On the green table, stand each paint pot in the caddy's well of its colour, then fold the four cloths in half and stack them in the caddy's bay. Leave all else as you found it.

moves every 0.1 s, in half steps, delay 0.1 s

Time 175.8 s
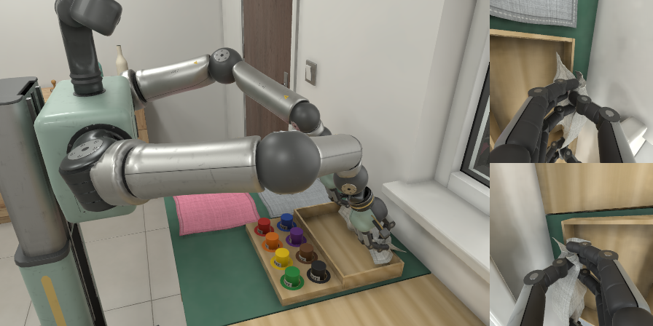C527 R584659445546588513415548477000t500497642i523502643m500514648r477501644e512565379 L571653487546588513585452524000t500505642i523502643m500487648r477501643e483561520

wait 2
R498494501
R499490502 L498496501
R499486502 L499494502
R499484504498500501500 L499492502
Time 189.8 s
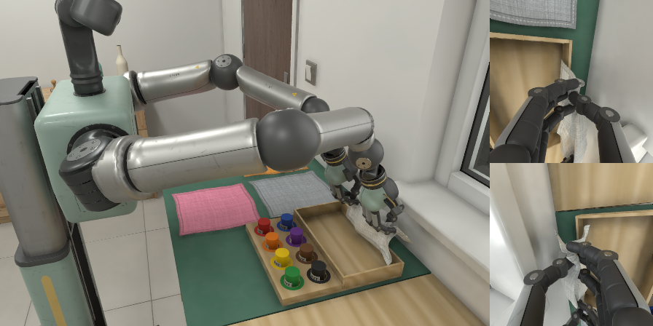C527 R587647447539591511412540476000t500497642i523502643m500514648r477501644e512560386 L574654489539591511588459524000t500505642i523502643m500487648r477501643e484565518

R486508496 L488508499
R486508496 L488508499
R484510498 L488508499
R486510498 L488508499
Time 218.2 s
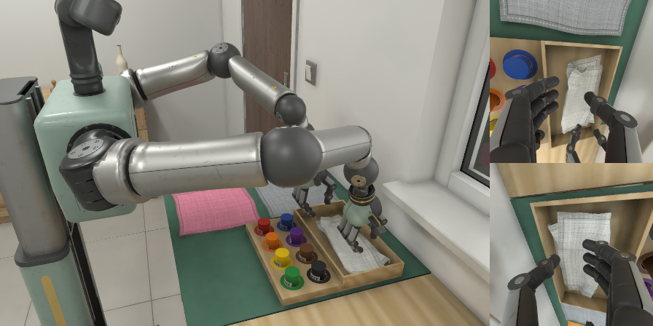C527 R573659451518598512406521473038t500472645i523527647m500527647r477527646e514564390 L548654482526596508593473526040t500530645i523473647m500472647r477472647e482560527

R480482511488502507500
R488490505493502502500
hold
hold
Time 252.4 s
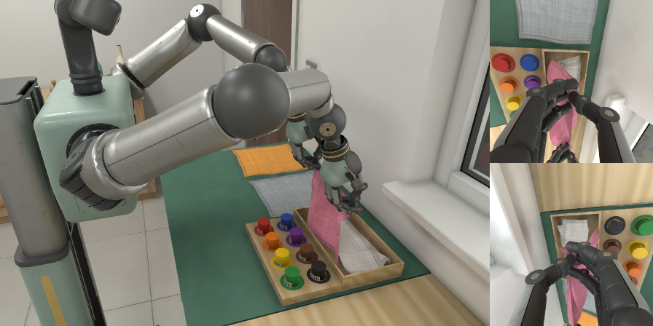C527 R560627440533594509410534475000t500498643i523501644m500514649r477499643e500540372 L545622487533594509591466525000t500504642i523500643m500487648r477496645e470534531

R508502502 L511500507
R508504502 L511502507
R510506503 L509506506
R510506503 L509508506
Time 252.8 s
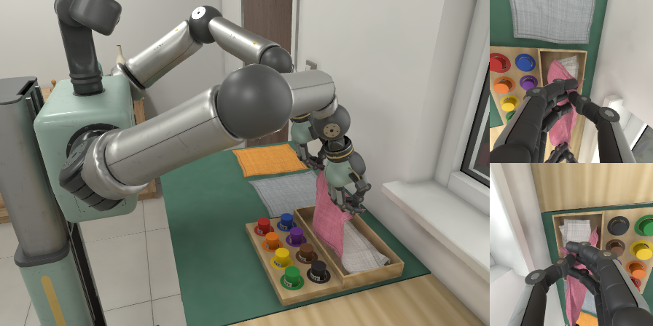C527 R562627441533594509410534475000t500498643i523501644m500514649r477499643e500540373 L548622488533594509591466525000t500504642i523500643m500487648r477496645e471535530

R508506502 L511508507
R508506502 L509506506e505506489
R508506502 L507506504
R506506502 L507504504501500498500
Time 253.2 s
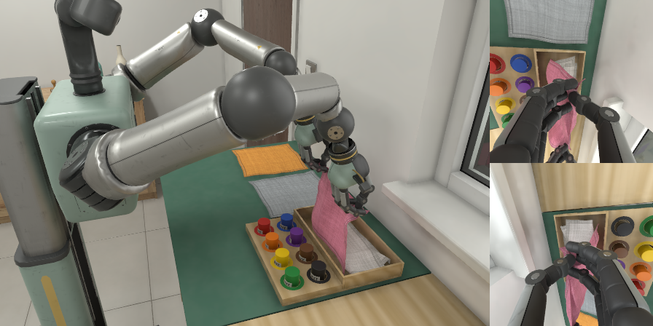C527 R565629441533594509410534475000t500498643i523501644m500514649r477499643e502541375 L550625489533594509591466525000t500504642i523500643m500487648r477496645e472537529

R504504501 L505502505
hold
hold
hold
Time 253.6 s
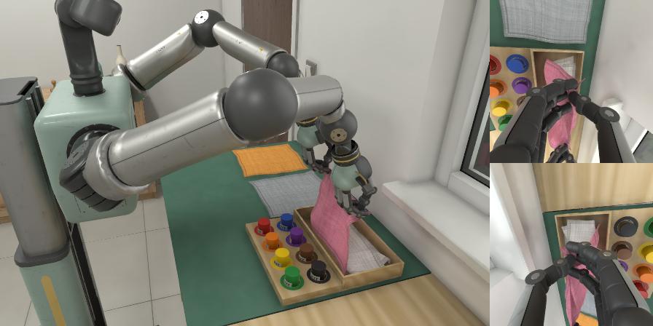C527 R566630442533594509410534475000t500498643i523501644m500514649r477499643e502542376 L552626489533594509590465525000t500504642i523500643m500487648r477496645e472538528

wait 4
R496496499 L493494502
R494494498 L491490502
R492494498 L488484499
R490492497 L486480498
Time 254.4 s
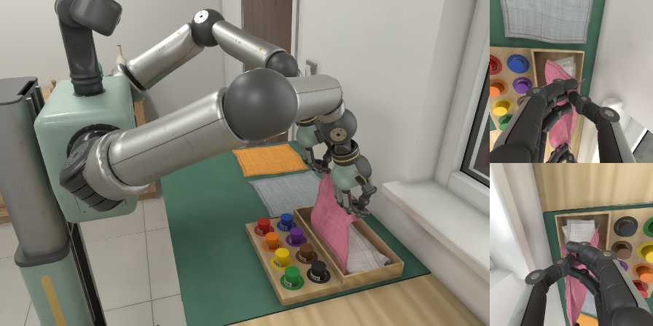C527 R566630442533594509410534475000t500498643i523501644m500514649r477499643e502542376 L551625489533594509590465525000t500504642i523500643m500487648r477496645e472537529

R490490499 L484478500
R492492500 L484478500
R492492500 L484480500
R490492497 L484482498
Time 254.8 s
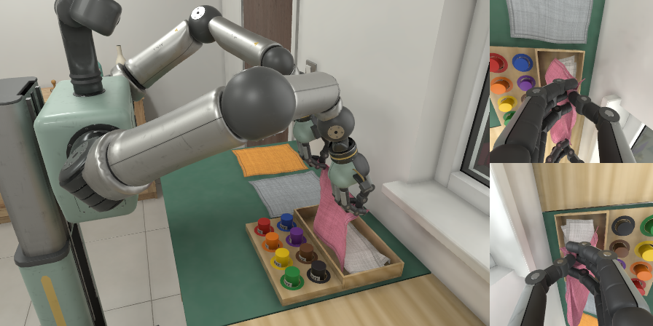C527 R564628442533594509410534475000t500498643i523501644m500514649r477499643e502541375 L549621488534594509590465525000t500504642i523500643m500487648r477496645e470535529

R490494497 L482484497
R488494497 L480486497
R488494497 L480490499
R488494497 L482490499
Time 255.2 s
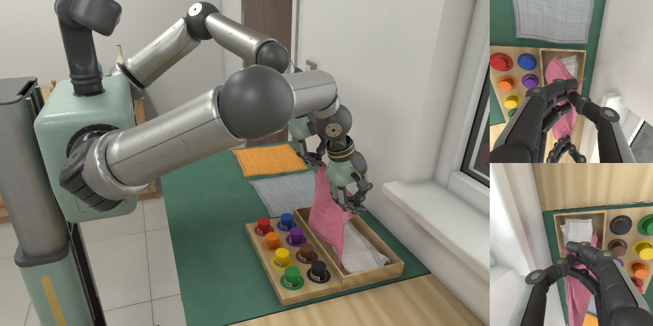C527 R563627441533594509410534475000t500498643i523501644m500514649r477499643e501541374 L546619487533594509590465525000t500504642i523500643m500487648r477496646e469533530

R488496497 L482490497
R489496495 L480492497
R491496495 L482494497
R492496498 L486494498
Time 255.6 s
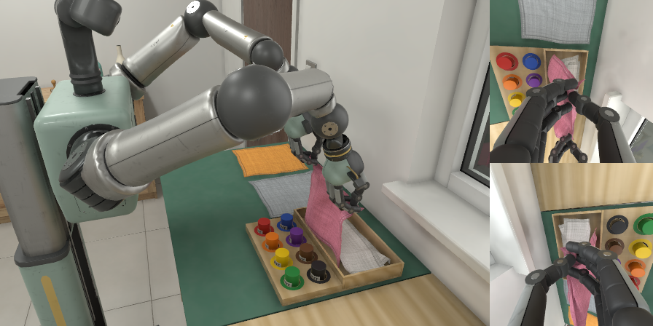C527 R560626441533594509410534475000t500498643i523501644m500514649r477499643e500540372 L542617486534594509590465525000t500504642i523500643m500487648r477498645e467531531

hold
R496498501
hold
hold
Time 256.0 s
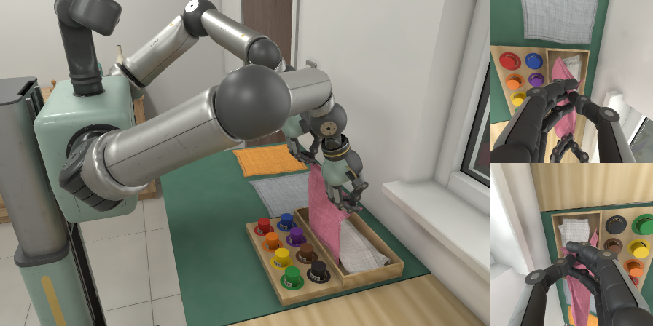C527 R560626441533594509410534475000t500498643i523501644m500514649r477499643e500540372 L541617486534594509590465525000t500504642i523500643m500487648r477498644e467531531

hold
hold
hold
hold
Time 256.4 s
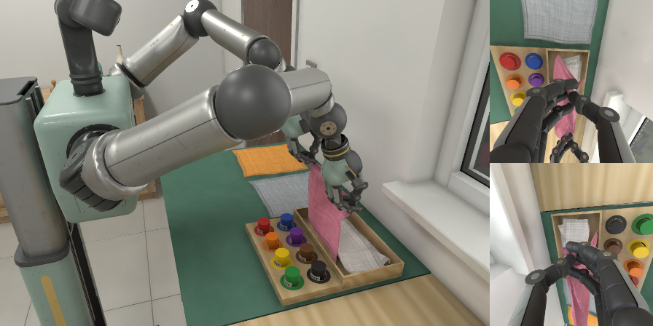C527 R560626441533594509410534475000t500498643i523501644m500514649r477499643e500540372 L541617486533594509590465525000t500504642i523500643m500487648r477498644e467531531

hold
hold
hold
hold
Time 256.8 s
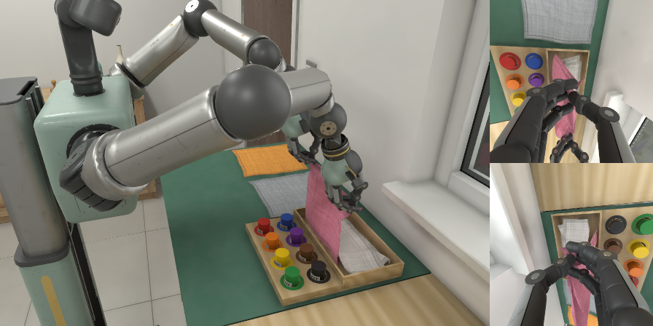C527 R560626441533594509410534475000t500498643i523501644m500514649r477499643e500540372 L541617486533594509590465525000t500504642i523500643m500487648r477498644e467531531

hold
hold
hold
hold
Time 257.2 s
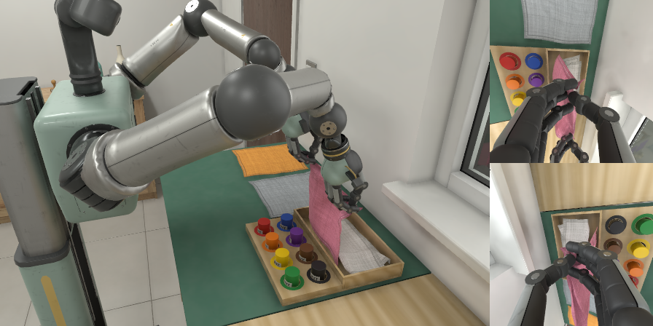C527 R560626441533594509410534475000t500498643i523501644m500514649r477499643e500540372 L541617486533594509590465525000t500504642i523500643m500487648r477498644e467531531

hold
hold
hold
hold
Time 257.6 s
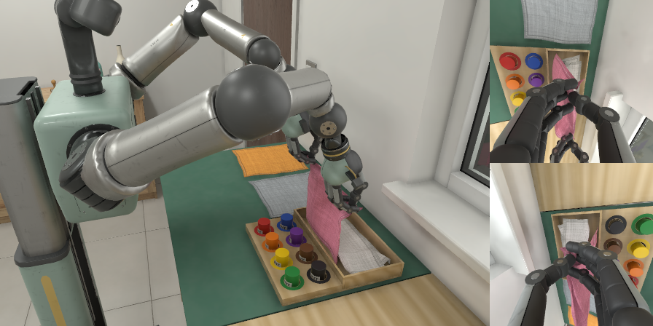C527 R560626441533594509410534475000t500498643i523501644m500514649r477499643e500540372 L541617486533594509590465525000t500504642i523500643m500487648r477498644e467531531

hold
hold
R500498500 L499500504
L503500505
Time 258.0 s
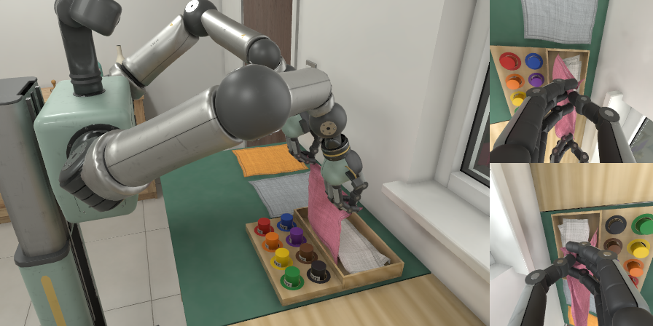C527 R560626441533594509410534475000t500498643i523501644m500514649r477499643e500540372 L541617486533594509590465525000t500504642i523500643m500487648r477498644e467531531

R501500502 L507504504
R503500503 L509506505499500502500
R504500501 L509506505
R504498501 L509506505
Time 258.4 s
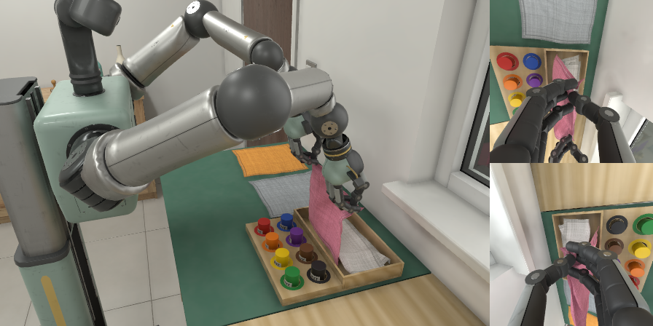C527 R561626441533594509410534475000t500498643i523501644m500514649r477499643e500540373 L543618486533594509591466525000t500504642i523500643m500487648r477499644e468532531

R503498503e502496509 L511504505
R503498503 L511504505
R507500504500500500500 L513504506
R509502505 L513506506
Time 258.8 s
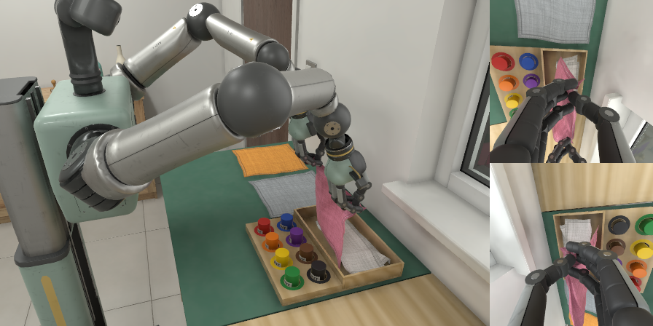C527 R562626441533594509410534475000t500498643i523501644m500514649r477499643e500540374 L546619487533594509591466525000t500504642i523500643m500487648r477499644e469533530

R509502505 L513506506
R509502505 L513504506
R509502505 L513504506
R509502505 L513504506
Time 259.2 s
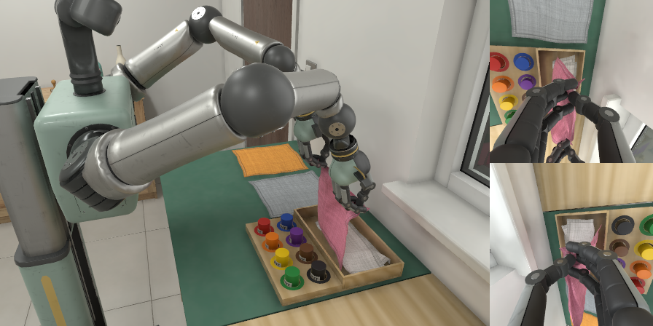C527 R565627442533594509409534475000t500498643i523501644m500514649r477499643e501540376 L549621488532594509591466525000t500504642i523500643m500487648r477499644e471535529

R509504505 L513506506
R510506503 L513506506
R510508503 L511508505
R509508505 L511508505
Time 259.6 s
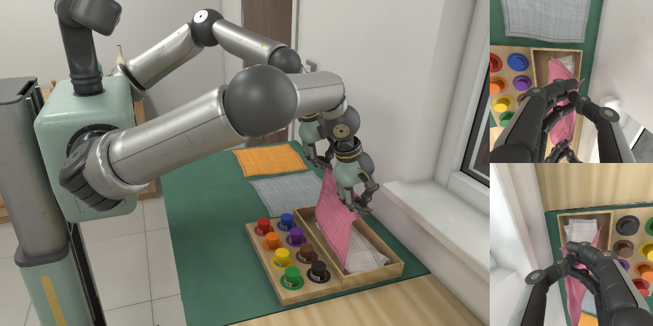C527 R568629443533594509409534475000t500498643i523501644m500514649r477499643e503541377 L553623489532594509591466525000t500504642i523500643m500487648r477499644e472537527

R509508505 L509510505
R509508505 L511508507
R509508505 L511508507
R509508505 L511508507
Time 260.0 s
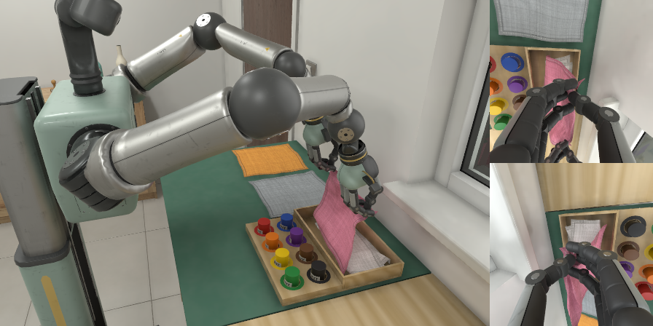C527 R570631443533594509409534475000t500498643i523501644m500514649r477499643e504543379 L556625490533594509591466525000t500504642i523500643m500487648r477499644e474539526

R507506504 L507508504
R503504503 L503504503
hold
L498498501
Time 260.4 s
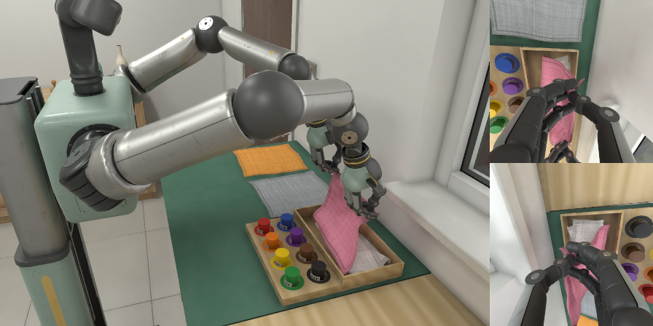C527 R573633444533594509409534475000t500498643i523501644m500514649r477499643e505544381 L558627490533594509591466525000t500504642i523500643m500487648r477499644e475541525

hold
hold
hold
R501502502 L499504502
R503508503 L503510503
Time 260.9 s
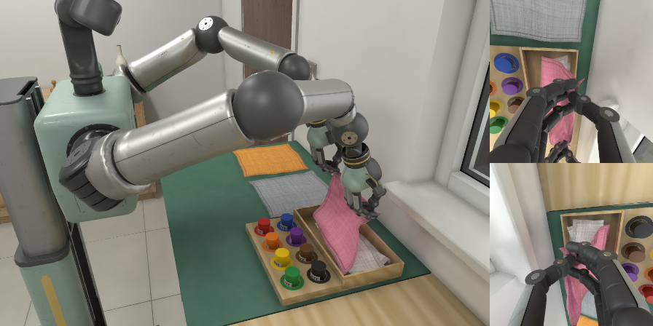C527 R573633444533594509409534475000t500498643i523501644m500514649r477499643e505544381 L559627490533594509591466525000t500504642i523500643m500487648r477499644e475542525

R507514504501500498500 L507514506502500499500
R509518505 L509518506
R509520506 L509520505501500498500
R509520506501502498500 L511520505
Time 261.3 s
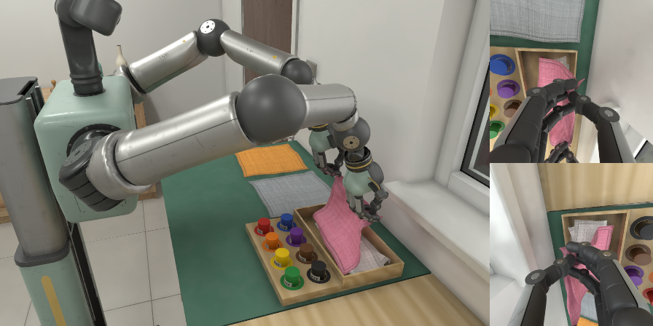C527 R575636444534594509410535475000t500498643i523501644m500514649r477499643e506546382 L561630491533594510591465525000t500504642i523500643m500487648r477499644e476544524

R511518507 L509520506501500498500
R509518505501500498500 L509520506501500496500
R505520503e512526503 L507522504
R503520503501500496500e511530497 L503522503501500498500
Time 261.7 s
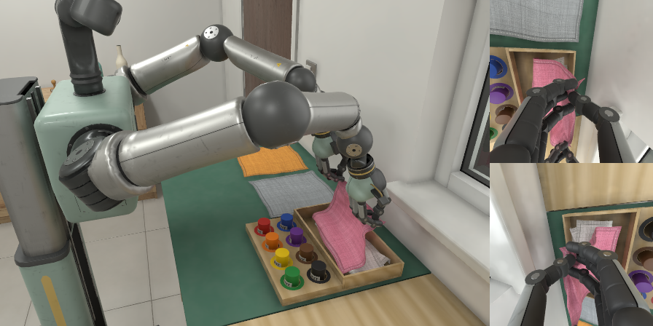C527 R578641446535593509410536475000t500498643i523501644m500514649r477499643e509551383 L564636492535593510590464525000t500504642i523500643m500487648r477499644e478548524

R501520502 L499522502501500496500
R499520504501500496500 L497524503e504510499
R499520504501500496500 L497524503499500496500
R498522501501500496500 L499524504501500496500
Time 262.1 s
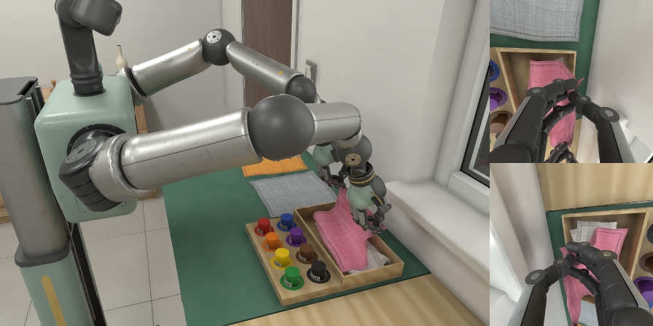C527 R578646446537592510411538476000t500498643i523501644m500514649r477499643e510554383 L564642492536592511589462524000t500504642i523500643m500487648r477499644e479550524

R499522502501500496500 L497524503501500496500
R499520502501500496500e507524498 L498522501501500496500
R496516501501500496500e506530491 L494522500501500496500
R492514500502500494500e505524491 L490520499502500494500
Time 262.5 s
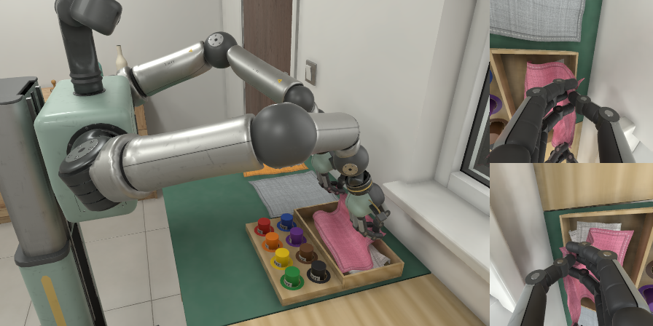C527 R579651446539591511412540476000t500498643i523501644m500514649r477499643e511557382 L565646493539591511588460524000t500504642i523500643m500487648r477499644e480552524

R492514500e502516492 L488518499
R492512500501500496500 L488516499499500496500
R494512500502500494500 L489518501502500494500
R492514500502500494500 L489518501502500494500
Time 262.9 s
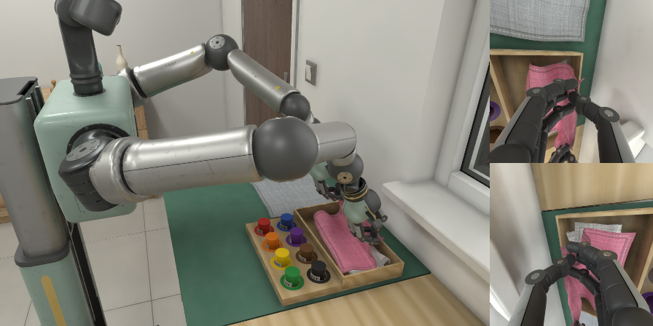C527 R578655446542590512413544476000t500498643i523501644m500514649r477499643e511561379 L563652492542590512587456524000t500504642i523500643m500487648r477500644e480554526

R492514500501500496500 L488518499501500496500
R492512500501500496500 L488518499501500496500
R492510500501500496500 L488518499501500496500
R492510500501500496500 L487516501501500496500e504518507
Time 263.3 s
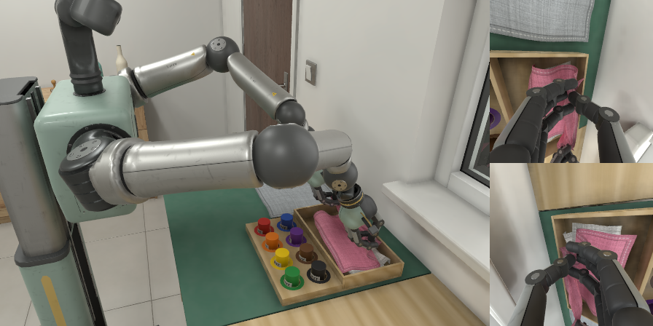C527 R577658446545588513415547477000t500498643i523501644m500514649r477499643e511563377 L561656492545588513585453523000t500504642i523500643m500487648r477500644e481556527

R494510500501500496500 L487512501501500496500e505522512
R494508498501500496500 L488510499501500496500e504518509
R492506500501500496500 L488510499501500496500e503514505
R492506500501500496500 L488510499501500496500
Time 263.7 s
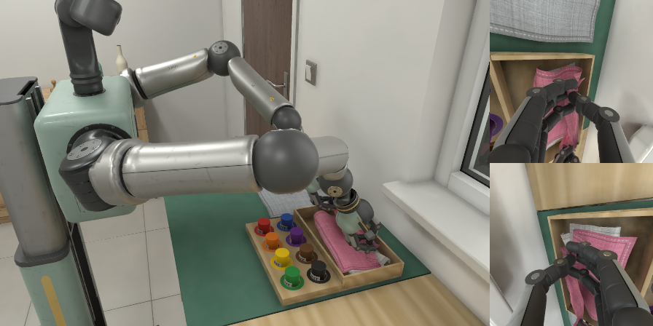C527 R576660446547587513416549477000t500498643i523501644m500514649r477499643e511564376 L559659491547587514584451523000t500504642i523500643m500487648r477500644e482558529

R492506500501500496500 L488510499501500496500
R494504498 L488510499
R494504500501500498500 L490510499501500498500
R496502501501500498500 L494506500
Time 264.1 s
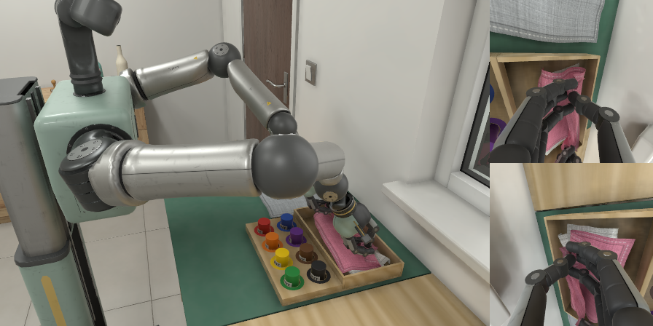C527 R575662445549586514417551478000t500498643i523501644m500514649r477499643e511566375 L557662491549586514583449522000t500504642i523500643m500487648r477500644e482560529

hold
hold
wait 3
R499494502 L498496501
R501490502
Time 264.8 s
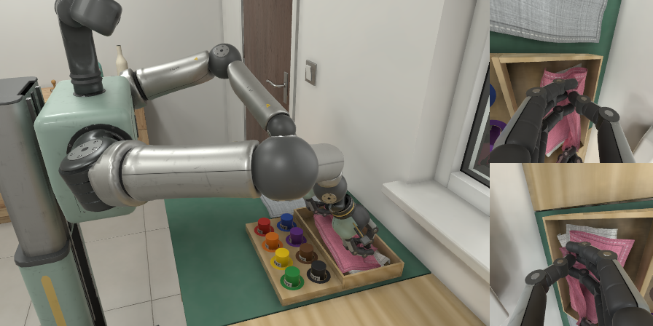C527 R574663445550585514417552478000t500498643i523501644m500514649r477499643e511566375 L556663491550585514583448522000t500504642i523500643m500487648r477500644e482560529

R505484503498500501500 L499494502498500501500
R507480504 L501492502
R507478504499500502500 L503490503499500502500
R507478504499500504500 L504492501499500502500
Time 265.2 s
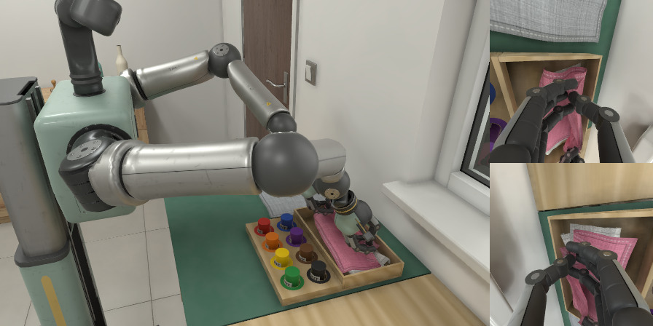C527 R576660446549586514417551477000t500498643i523501644m500514649r477499643e511564376 L557662491549586514583449523000t500504642i523500643m500487648r477500643e482560530

R507478504 L502492501499500504500
R507480504498500501500 L499492502
R508482502498500501500 L501492502498500501500
R509482505499500502500 L503494503
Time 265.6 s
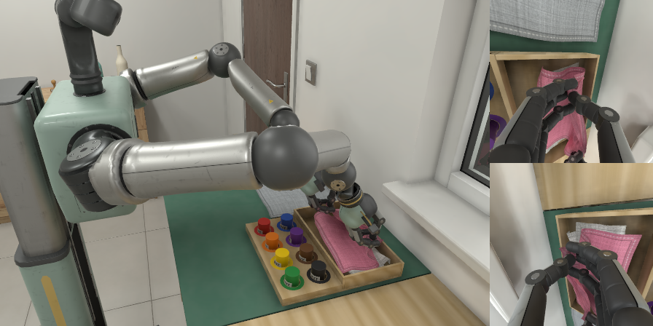C527 R578655446547587513416549476000t500498643i523501644m500514649r477499643e511562378 L558660491547587513584451523000t500504642i523500643m500487648r477500643e482559529

R511486505499500502500 L503494503499500502500
R513492506 L503494503
R515494506499500502500 L505494503499500502500
R514494504 L505496503
